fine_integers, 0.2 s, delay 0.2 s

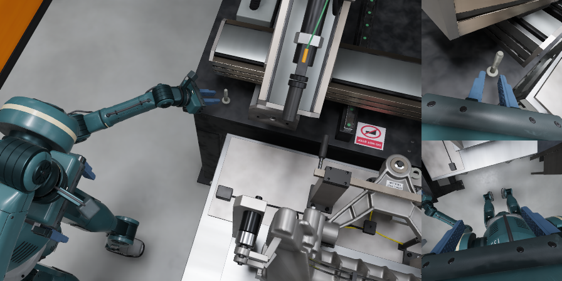R 287 37 1385, 0 0 -100, 0 -100 0, 110. L 359 608 857, 63 50 -59, 63 -78 1, 26. Camera 607 -73 2095, -15 38 -91, 96 29 -4
28661,3663,138468,-31398,19,-9,11000,35929,60804,85657,-24134,-8669,-12387,2554

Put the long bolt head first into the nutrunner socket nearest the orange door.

28630,3648,138474,-31397,21,-7,11000,38722,62439,83340,-24127,-8629,-12385,2554
